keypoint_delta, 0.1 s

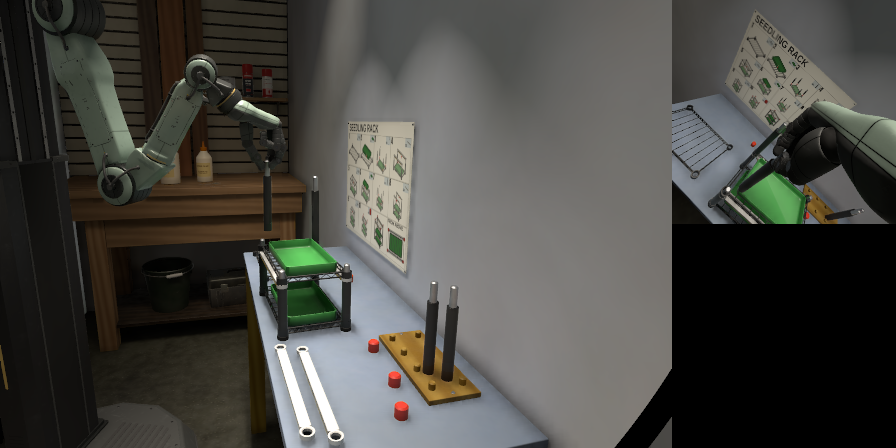R -180 104 1117, 13 99 6, 87 -14 47, 2, tips 19 44 148, 30 64 149, 7 67 149, -14 52 67. Base. Camera 476, 0 23 97, 100 -2 0

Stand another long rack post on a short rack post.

R492505507501500505493501502t498512495i499497499m500490495r500500500 B500500500
